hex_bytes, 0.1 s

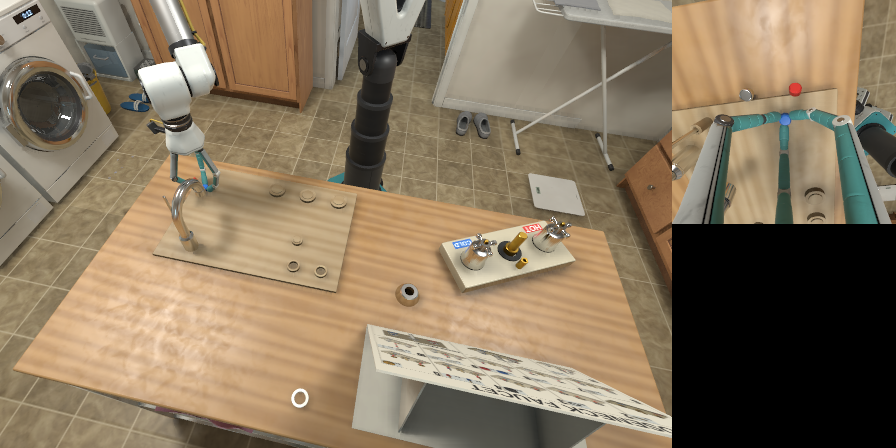R -319 677 602, 0 100 0, 76 0 65, 14, tips 0 -12 198, 13 8 199, -11 7 199. Base. Camera 698, 4 81 59, 100 -5 0

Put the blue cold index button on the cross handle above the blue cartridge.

8037FE7F0800800800FFD800800800800800800800800800800800800
